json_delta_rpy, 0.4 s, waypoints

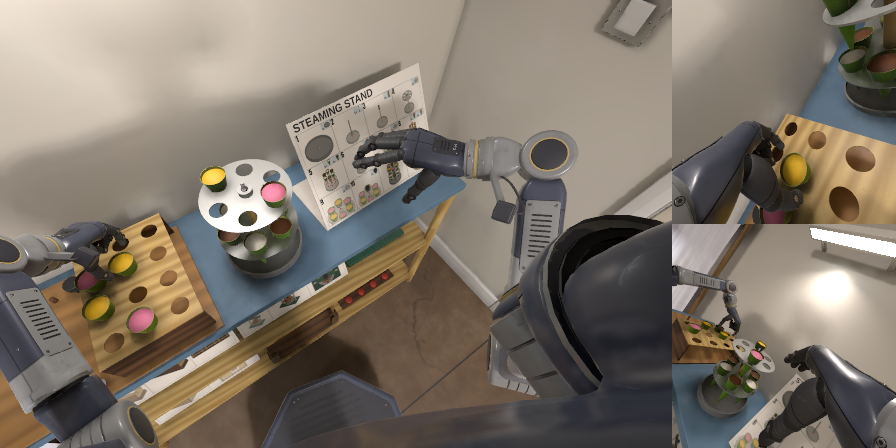R 410 -230 313, 35 45 -82, 50 65 57, 96, tips 15 -12 123, 21 106 124, 4 106 125, -13 107 122, -28 104 102. L 534 312 146, 0 0 -100, -95 30 0, 44, tips 15 -6 124, 15 -87 126, 6 -44 74, -10 -40 66, -21 -39 60. Base. Camera 99 -24 734, 51 -19 -84, -34 -94 0

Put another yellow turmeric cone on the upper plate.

{"right": {"position": {"x": 0.0, "y": 0.2, "z": 0.1}}, "left": {"position": {"x": -0.4, "y": -0.9, "z": -16.8}, "rotation": {"roll": 0.2, "pitch": 0.5, "yaw": 0.5}, "grip": 0.37, "thumb": {"thumb_x": 0.0, "thumb_y": -6.1, "thumb_z": 0.0}, "index": {"index_x": 0.0, "index_y": 4.0, "index_z": 0.0}, "middle": {"middle_x": 0.0, "middle_y": -0.1, "middle_z": -0.3}, "ring": {"ring_x": 0.0, "ring_y": 0.0, "ring_z": -0.5}, "little": {"little_x": 0.3, "little_y": 0.0, "little_z": 0.1}}}
